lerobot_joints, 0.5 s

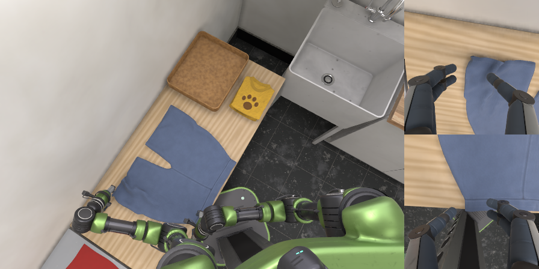R joints -78 -5 113 29 -80 114, 136 197 113, 17 15 -97, 78 -63 3, 54, tips 0 -36 146, 12 35 147, -12 35 146. L joints 60 8 103 44 -109 87, 362 560 134, 10 9 -99, 71 -71 1, 55, tips 0 36 146, 12 -36 147, -12 -36 147. Torso joints 698. Base. Camera 239 137 1373, 23 -6 -97, -29 -96 0
{"right_j1.pos": -77.8, "right_j2.pos": -4.5, "right_j3.pos": 112.6, "right_j4.pos": 28.7, "right_j5.pos": -79.9, "right_j6.pos": 114.1, "right_grip.pos": 43, "right_thumb_x.pos": 0.0, "right_thumb_y.pos": -36.5, "right_thumb_z.pos": 145.6, "right_index_x.pos": 11.5, "right_index_y.pos": 35.0, "right_index_z.pos": 146.9, "right_middle_x.pos": -11.5, "right_middle_y.pos": 35.3, "right_middle_z.pos": 146.5, "left_j1.pos": 60.4, "left_j2.pos": 7.6, "left_j3.pos": 102.6, "left_j4.pos": 43.7, "left_j5.pos": -109.0, "left_j6.pos": 86.9, "left_grip.pos": 44, "left_thumb_x.pos": 0.0, "left_thumb_y.pos": 36.5, "left_thumb_z.pos": 145.6, "left_index_x.pos": 11.5, "left_index_y.pos": -35.6, "left_index_z.pos": 146.9, "left_middle_x.pos": -11.5, "left_middle_y.pos": -35.5, "left_middle_z.pos": 146.9, "t1.pos": 697.8, "forward.pos": 0.0, "left.pos": 0.0, "turn_left.pos": 0.0}

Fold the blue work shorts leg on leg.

{"right_j1.pos": -78.4, "right_j2.pos": -5.2, "right_j3.pos": 105.3, "right_j4.pos": 29.0, "right_j5.pos": -71.6, "right_j6.pos": 114.1, "right_grip.pos": 38, "right_thumb_x.pos": 0.0, "right_thumb_y.pos": -32.5, "right_thumb_z.pos": 145.5, "right_index_x.pos": 11.5, "right_index_y.pos": 31.2, "right_index_z.pos": 146.8, "right_middle_x.pos": -11.5, "right_middle_y.pos": 32.0, "right_middle_z.pos": 146.4, "left_j1.pos": 60.0, "left_j2.pos": 6.5, "left_j3.pos": 94.0, "left_j4.pos": 41.5, "left_j5.pos": -102.9, "left_j6.pos": 78.5, "left_grip.pos": 37, "left_thumb_x.pos": 0.0, "left_thumb_y.pos": 32.0, "left_thumb_z.pos": 145.0, "left_index_x.pos": 11.5, "left_index_y.pos": -31.6, "left_index_z.pos": 146.5, "left_middle_x.pos": -11.5, "left_middle_y.pos": -31.6, "left_middle_z.pos": 146.4, "t1.pos": 697.8, "forward.pos": 0.1, "left.pos": 0.1, "turn_left.pos": 0.0}
